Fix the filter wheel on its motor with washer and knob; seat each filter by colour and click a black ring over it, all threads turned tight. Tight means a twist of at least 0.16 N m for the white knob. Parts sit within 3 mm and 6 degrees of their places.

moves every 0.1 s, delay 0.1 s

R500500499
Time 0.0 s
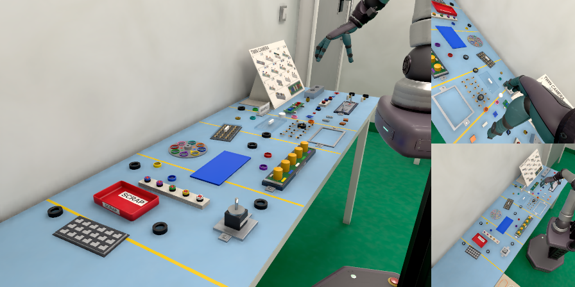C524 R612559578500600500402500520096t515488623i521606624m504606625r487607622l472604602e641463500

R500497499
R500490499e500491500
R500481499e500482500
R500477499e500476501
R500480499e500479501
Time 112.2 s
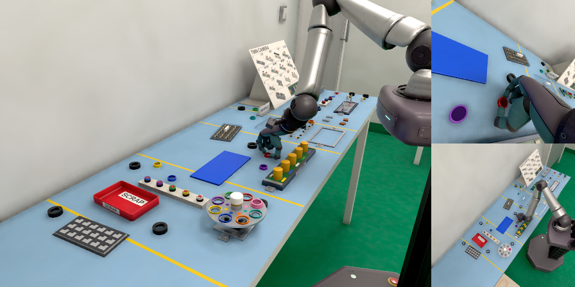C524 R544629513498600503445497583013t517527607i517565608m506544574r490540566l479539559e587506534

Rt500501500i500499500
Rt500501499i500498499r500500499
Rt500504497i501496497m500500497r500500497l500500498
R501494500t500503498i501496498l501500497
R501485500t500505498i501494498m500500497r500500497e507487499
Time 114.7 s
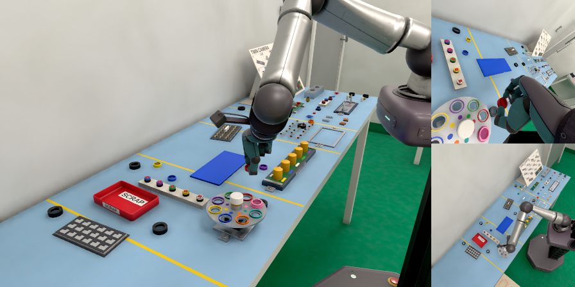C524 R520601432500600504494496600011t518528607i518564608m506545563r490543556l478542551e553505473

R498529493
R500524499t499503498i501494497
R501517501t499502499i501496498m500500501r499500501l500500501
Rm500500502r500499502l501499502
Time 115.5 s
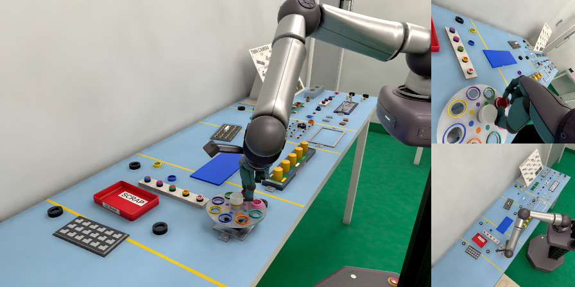C524 R518613427500600504497496600011t517528607i518564608m506544566r490542559l479541553e549515466

hold
hold
R501499502
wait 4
R501501501497500501500t500504498i501494497
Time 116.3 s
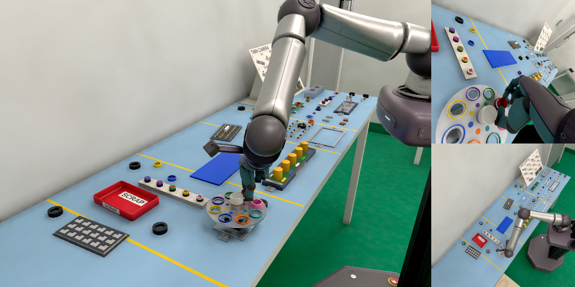C524 R518613428500600504497496600011t517528607i518564608m506543567r490542560l479541554e549515466

R501503502495500501500i501493497m500501498r500500498l500500499
R501504502l500501498
R502505502m500500497r500501497
R501508501m500501498l500501498
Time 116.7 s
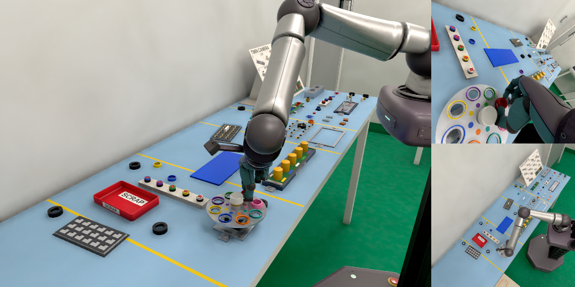C524 R518614428499600500497500600011t517528607i518564608m506544565r490542558l479541552e550514469

R501510501
hold
Rt500506497i501492496m500500499
R502501501i501491496r499500499
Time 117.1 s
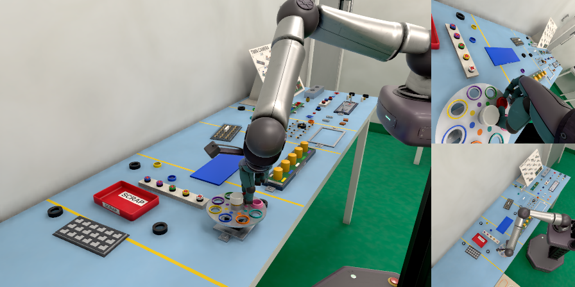C524 R518616428499600499497501600012t517528607i518564608m506545563r490543557l478542551e549516468

R502498501t500508497i502490496
Rt500509496i502489495
Rt500510496i502488495
Rt500509496i502489495
Rt500505498i501492497
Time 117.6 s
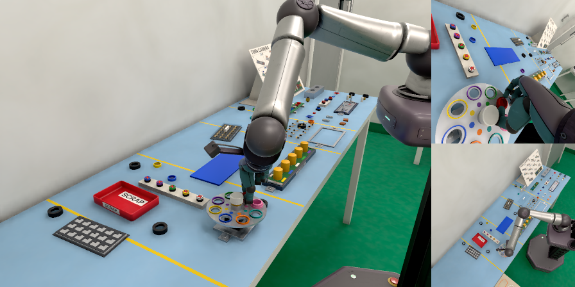C524 R518616428499600499497501600011t517528607i518564608m506545563r490543556l478542551e549515469

R501499500t500504498i501493497
hold
Rt500502499i501496499
Rt500500499i500499500
R501499501t500498500i500502500
Rt499495501i499504500
Rt499492501i499510499m500499503r500499502l500499501
Rt499495499i499507499m500499507r501497503l501497503
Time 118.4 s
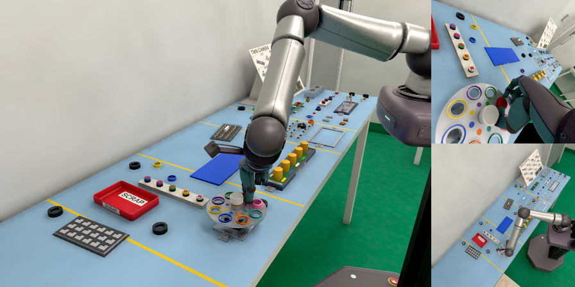C524 R518615428500600499497501600014t517526607i517566608m506545563r490543556l478542551e549515468

Rm500498507r500498506l500499504
Rm500499507r500499504l500499503
R501496501m500500505r500500503l500501504
R501490501r500500502l501499504
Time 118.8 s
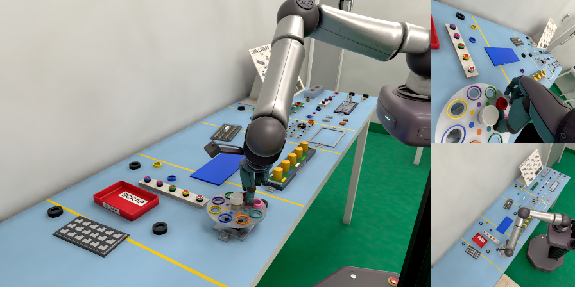C524 R518615428499600499497501600022t516521606i517573607m506543570r490540561l478540555e549515469

R501482500r500500502l501499504
R501473500m500500501r500500502e504487507
R502467506r500500502
R505463515500501500500r500500502
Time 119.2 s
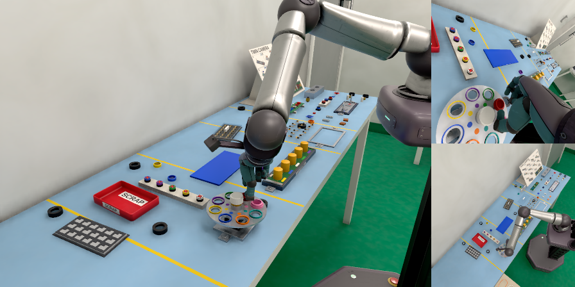C524 R518611428499600499497501600022t516521606i517573607m506543574r490540564l479539559e550512469

R510464531500502500500
R515472549501503500500
R519482564501504500500
R522491573502505500500
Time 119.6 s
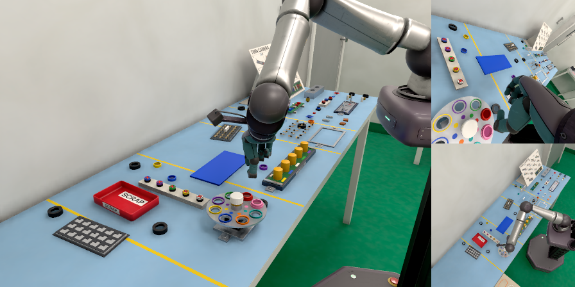C524 R521600436499600499499501600022t516521606i517573607m506543574r490540566l479539559e554504478

R523496576502505500500e525479553
R524498576502505499500
R523501575502505499500
R523505575501505499500
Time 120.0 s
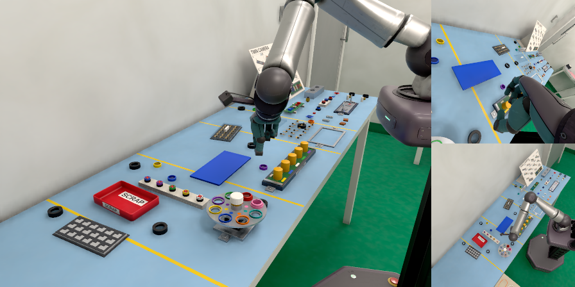C524 R528597460499600501504499600022t516521606i517573607m506543574r490540566l479539559e562496495

R522515570501504500500
R519529562501503500500e515507534
R515541546501502500500e502521525
R510547529501502499500
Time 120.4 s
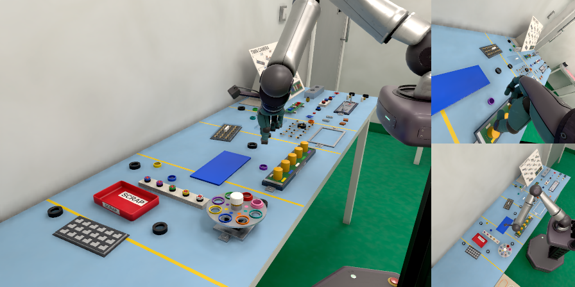C524 R535602483500600502509498600022t516521606i517573607m506543574r490540566l479539559e571492509

R506544515
R503535506
R502526502
R501518500
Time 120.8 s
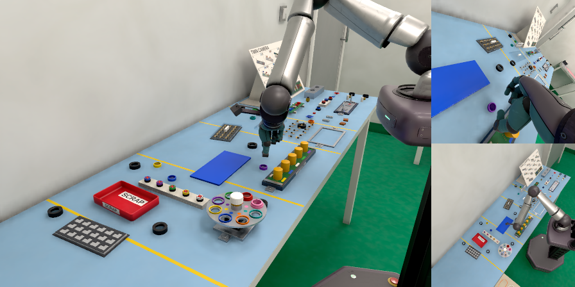C524 R538616491501600503511497599022t516521606i517573607m506543574r490540566l479539559e568502512

R501512500
R500506500
hold
hold
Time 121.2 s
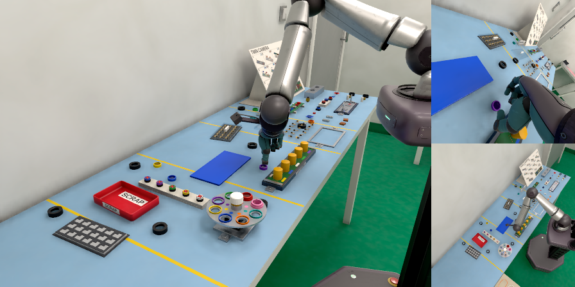C524 R538621491501600503511497599022t516521606i517573607m506543574r490540566l479539559e566505512

hold
R502509500
R502518500
R502522500
R501519500
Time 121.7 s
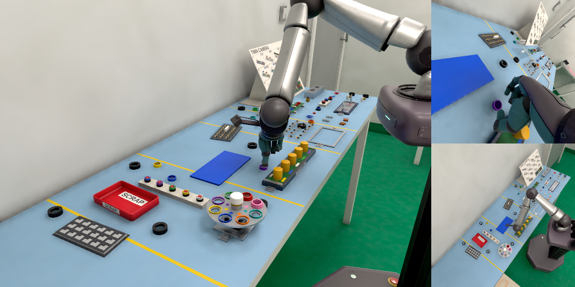C524 R538624491501600503511497599022t516521606i517573607m506543574r490540566l479539559e565507512

R501512500
R502506500
hold
hold
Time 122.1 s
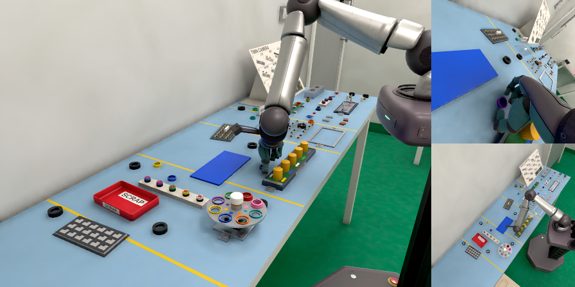C524 R538629491501600503511497599022t516521606i517573607m506543574r490540566l479539559e563511511

hold
Rt501505500i501495500
hold
Ri501495500
Rt500502500i500495500
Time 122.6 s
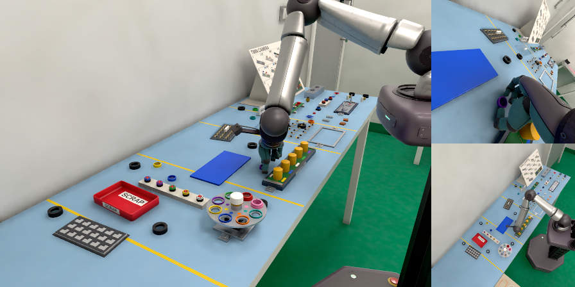C524 R538629491501600503511497599016t517525606i517568607m506543574r490540566l479539559e563511511

Ri500495500
Rt500502500i500495500
Rt501503500i501495500
Rt501500500i500499500
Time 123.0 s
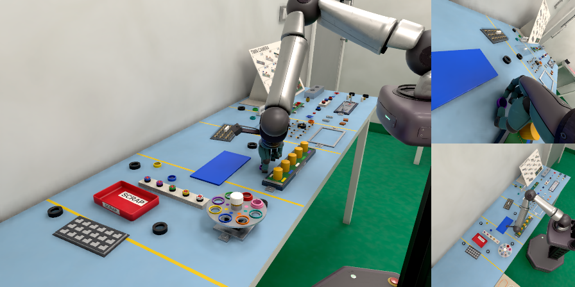C524 R538629491501600503511497599012t517527606i518563608m506543574r490540566l479539559e563511511

Rt500502499i500498499m500500499l500500499
Rt500503498i501497498m500500497r500500497l501500498
R501494500l501500497
R501485500t500504499i501495498m500500497r500500497e505491502
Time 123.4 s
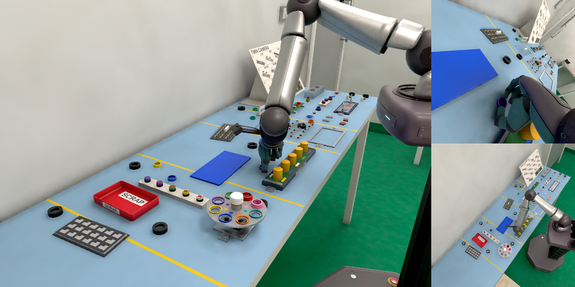C524 R538629491501600503511497599011t518528606i518564608m506543572r490540564l479539558e563511511

R501471500i501494498m500500497r500500497l501500497e511480505
R501458500m500500497r500500497e516470505
R500448499e520462503
R498443494500498500500t500504497m500500497r500501497l500500498e521459499
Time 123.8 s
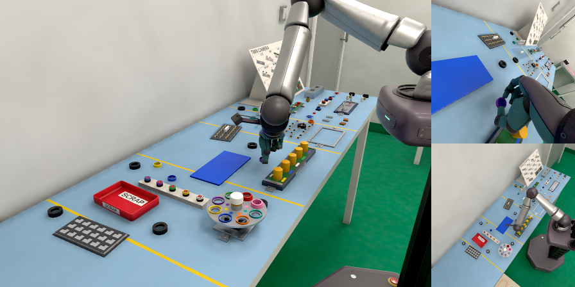C524 R538619490501600503511497599010t518528607i518563608m506543569r490540561l479539555e566506512

R491444482500496500500e515464491
R481449464500492500500e504473480
R472461446500488500500m500500497r500501498l500501499e489487469
R465476434500486500500e477501461
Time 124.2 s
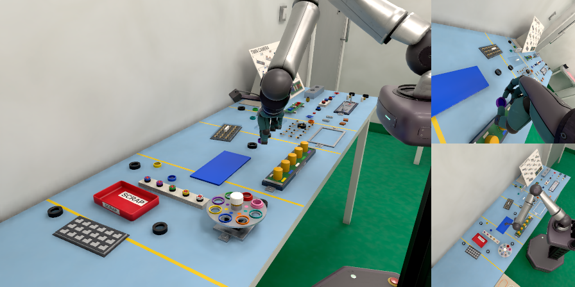C524 R534602484500600503505497600010t518528607i518564609m506543566r490541558l479539553e571493510

R463489427500484500500e470512455
R462496425500484500500m500501499r499501499l500501499e468520451
R461498424500483501500
R462499425500483501500
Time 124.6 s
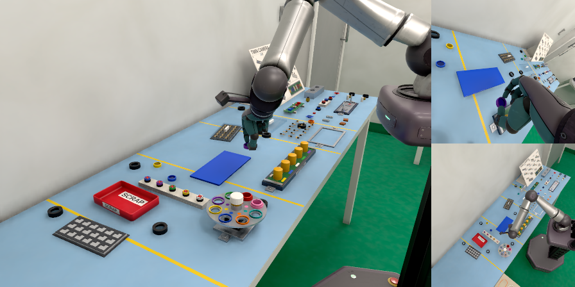C524 R521597460500600504488496599010t518528607i518564609m506544563r490542557l478540552e563495496

R462501426500483501500m500501499r500501499l500501499
R462504427500484501500
R466511435499486500500
R473520448499488501500
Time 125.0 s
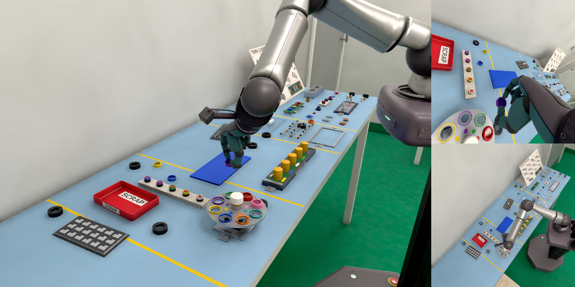C524 R507598436499600504469496595011t518528607i518564609m506545562r490543556l478542551e554502478

R482527466499492501500
R491531482
R497529494
R500525499
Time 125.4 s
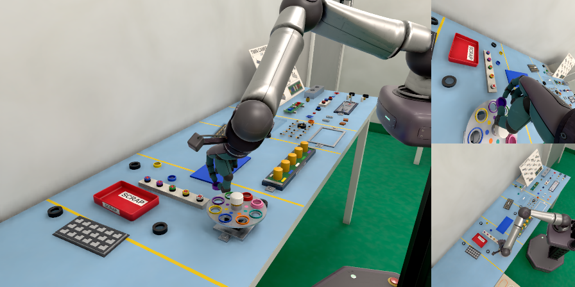C524 R501607424499600503461497592011t518528607i518564609m506545562r490543556l478542551e550511466

R501517501
R501509501500500500500
hold
hold
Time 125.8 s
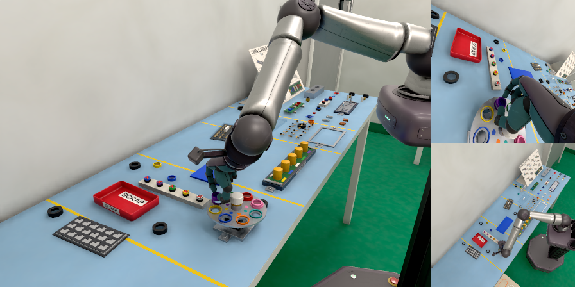C524 R501613424499600503461497592011t518528607i518564609m506545562r490543556l478542551e549516465

hold
R503500502499500503500t500504498i501492496m500500501
R505500503498500505500t500508496i501489494r500500501l501500501
R505501503498500505500t500510495i502487493
R503502502t500511495i502486493
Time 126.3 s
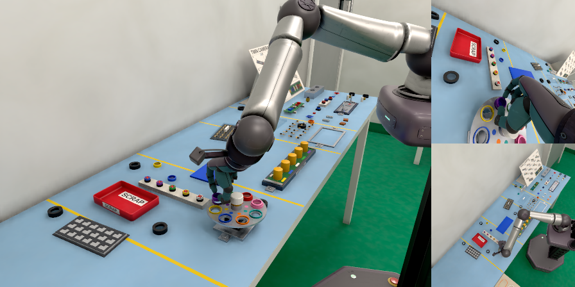C524 R501613424497600502461496592011t518528607i518564608m506545563r490543556l478542551e549515465

R502503501r500501499l500500499
R501505501
R501508501
R501510501
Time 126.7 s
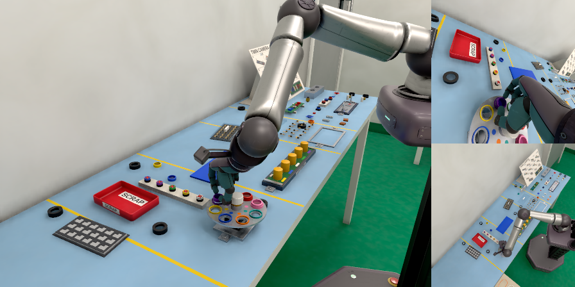C524 R502614424494600501461496592011t518528607i518563608m506545563r490543556l478542551e549515466

R502508501
hold
R502502501
R502499501
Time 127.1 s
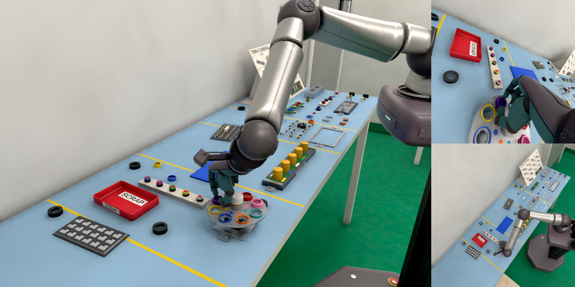C524 R501615424494600501461496592011t518528607i518564608m506545563r490543556l478542551e549516466

hold
hold
R502499501
hold
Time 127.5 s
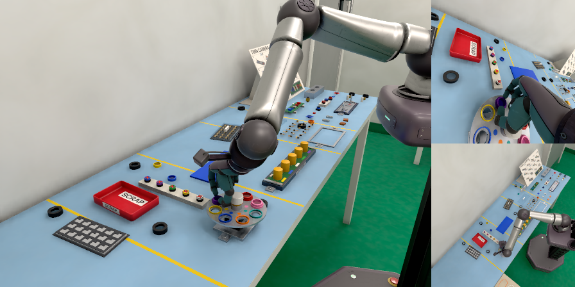C524 R501615424494600501461497592011t518528607i518563608m506545563r490543556l478542551e549516466

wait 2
Rt500506498i501493497
Rt500500499i500499500
Rt500498500i500502500
Rt499495501i499505500
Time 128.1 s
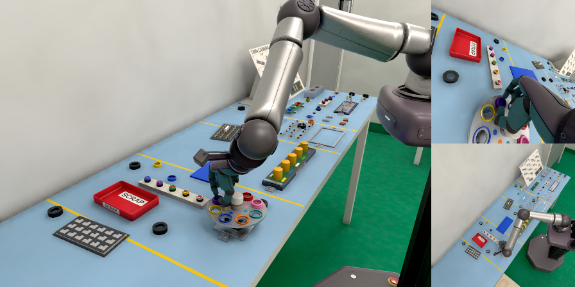C524 R502615424494600502461496592011t518528607i518563609m506545563r490543556l478542551e549516466

Rt499491501i499511499m500499503r500499502l500499501
Rt498491500i499508499m500499506r500496504l501498505
Rt498493499m500498507r500499505l500499504
Rt498496498m500499507r500499503l501498504
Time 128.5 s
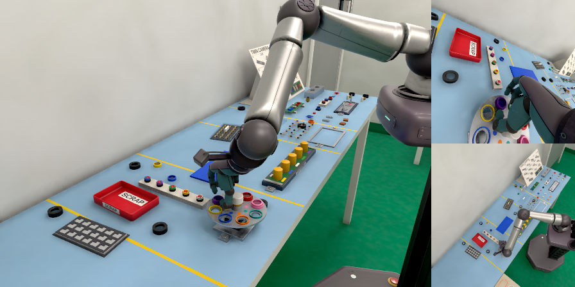C524 R502615424494600501461496592024t518519608i516573608m506544567r490541559l478540553e549516466

R502496500t498498498i500499500m500500505r500501504l501499504e500501503
R502490500t498499499l501499504
R502482501t498500499r500501503l500501503
R501473501t499501499m500500501r500500502l500500501
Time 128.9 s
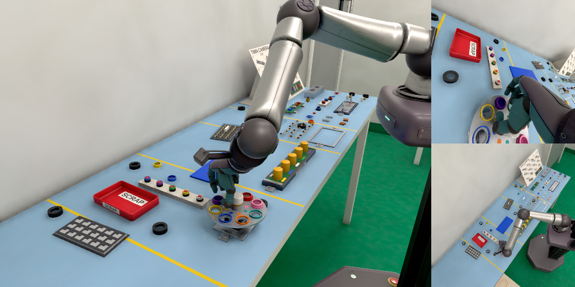C524 R502614424494600501461496592026t517517606i517572608m506544573r490541563l479539558e549516466

R496466507500496500500l500500501
R489460516500489500500t500502500
R477463532500479499500t501503500r500499501
R465472550500467499500
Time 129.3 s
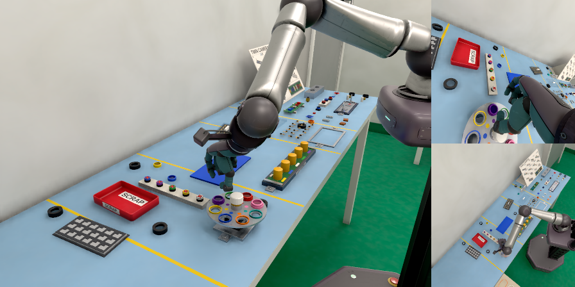C524 R500603427494600501455496589024t516519606i517572608m506543574r490541565l479539559e551509470

R455483563501459499500
R451492570501454499500
R449498572502452499500
R449503572502451500500e522509567
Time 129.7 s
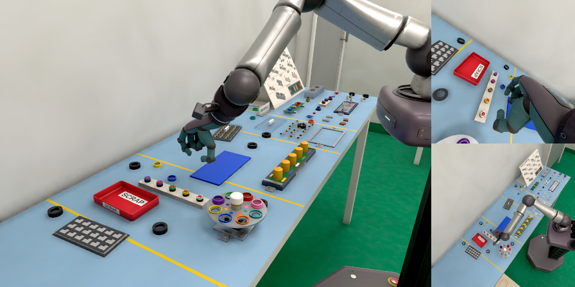C524 R485598447496600500421497561022t517521606i517572608m506543574r490540566l479539560e557501489

R452515568502454500500e516524559
R458533560501460501500
R468548546501469501500
R480556529500480502500
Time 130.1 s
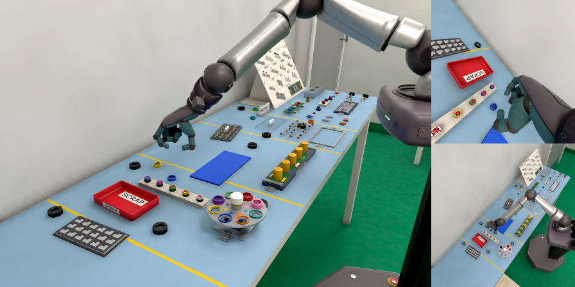C524 R470604468498600500401498515022t517521606i517572608m506543574r490540566l479539560e563506508

R490551515
R497539505
R500524501500499501500
R501512500
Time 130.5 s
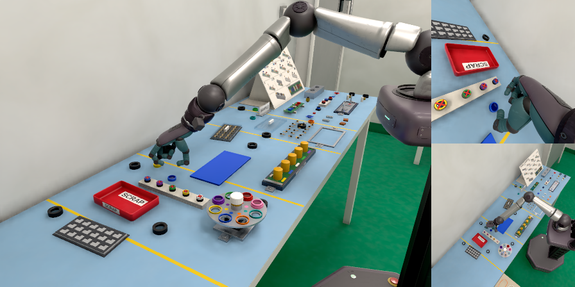C524 R466619474497600500400497502022t517521606i517572608m506543574r490540566l479539560e561519512

hold
hold
hold
hold
hold
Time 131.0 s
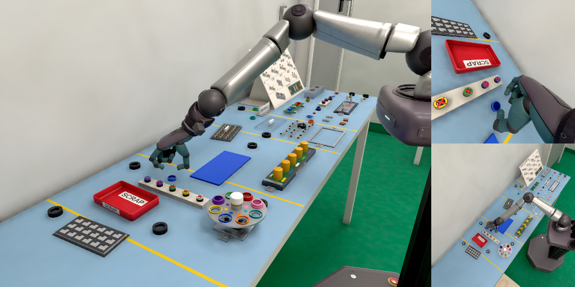C524 R466622474496600500400496502022t517521606i517572608m506543574r490540566l479539560e561521511

R501509500
R501517501e496517499
R501522501
R501518501
R502512500
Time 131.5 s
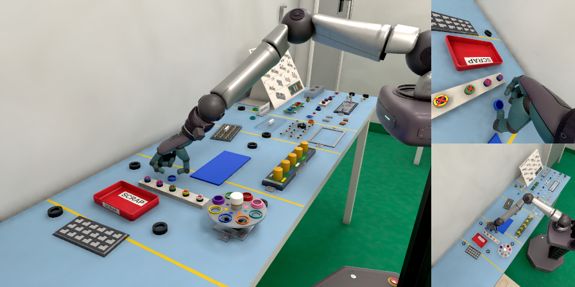C524 R466626474496600500400496502022t517521606i517572608m506543574r490540566l479539560e560525511

hold
hold
hold
hold
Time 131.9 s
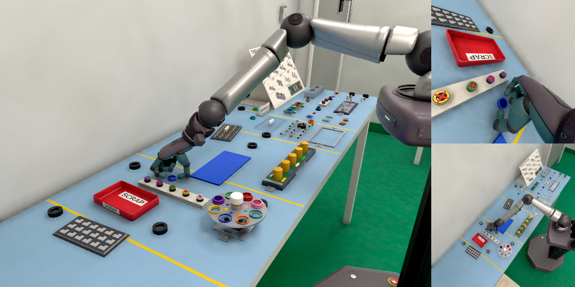C524 R467629473496600500400496502022t517521606i517572608m506543574r490540566l479539560e559527511

Rt500504500i501495500
hold
Rt500504500i500495500
Ri500495500
Rt500502500i500495500
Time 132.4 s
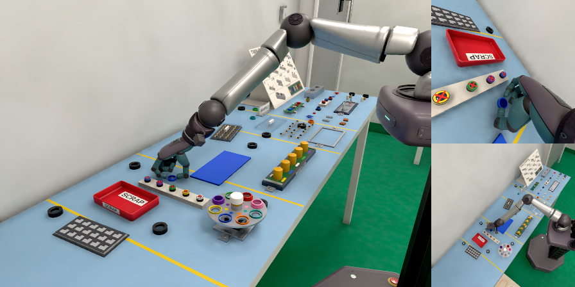C524 R467629474496600500400496502015t517525606i517567608m506543574r490540566l479539560e559527511

Rt501502500i501495500
Rt501503500i501495500
Rt500500499i500499499
Rt499503499i500497498m500500498r500500499l500501498
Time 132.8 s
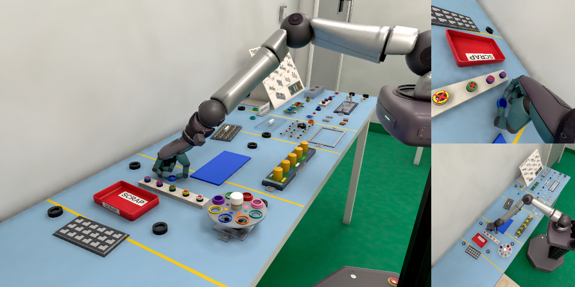C524 R467629474496600500400496502012t518527607i518563608m506543574r490540566l479539560e559527511

Rm500500497r500500497l501500497
R501495500t500504499i501495498m500500497l501500497
R501488500m500500497r500500497l501501497
R500477500t501502499i501495499m500500497r500500497l500500498
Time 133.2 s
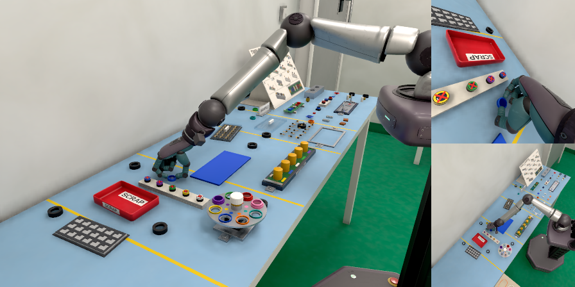C524 R467628474496600500400496502011t517528607i518564608m506544571r490540563l479539557e559527511

R501465500t500501499i501497499m500500497l500500498
R502455499m500500497r499501498l500501499
R504446496500499500500m500500499e511467505
R510442484500497500500e512464503
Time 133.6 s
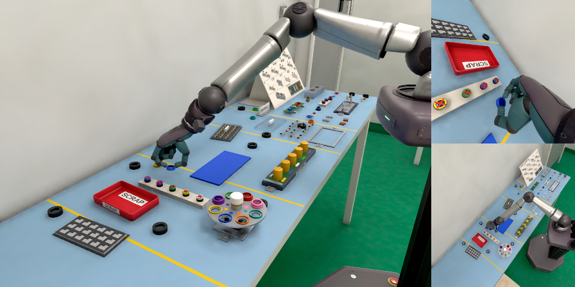C524 R467617473496600500400496502011t518528607i518564608m506544567r490541560l479540554e561520512

R519442468500494500500
R530452450500491500500
R538469437500488499500
R543484429500487499500
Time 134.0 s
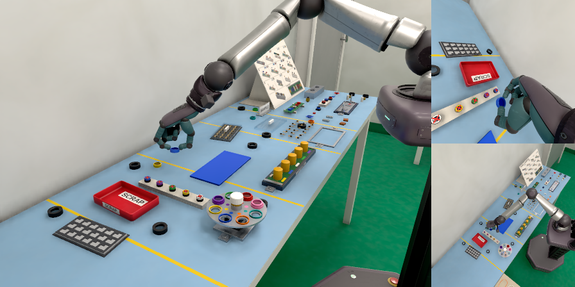C524 R473600462496600500400496495011t518528607i518563608m506544568r490541560l479541554e565507512

R545494426500486499500e494489481
R545498424500486500500e491494478
R545499424500486500500e489498476
R545501424500486500500e487500472
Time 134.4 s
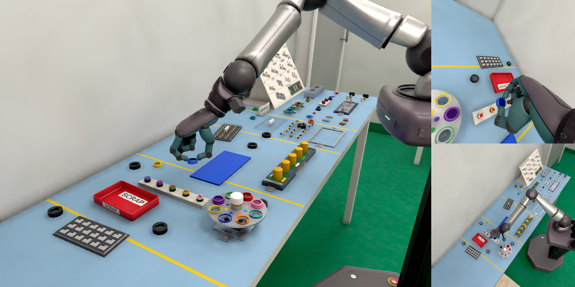C524 R486597438496600500402496480011t518528607i518563608m506544568r490541560l479541554e564501506

R545503425499487500500e485503469
R541510434499488500500e484509470
R533519446499490500500e483517473
R523527464500493500500e484523480
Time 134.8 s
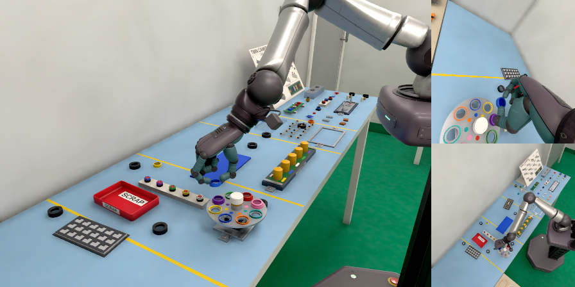C524 R500599414496600499406496465011t518528607i518563608m506544568r490541560l479541554e559501496

R513532481
R506530493
R502525500
R501517501
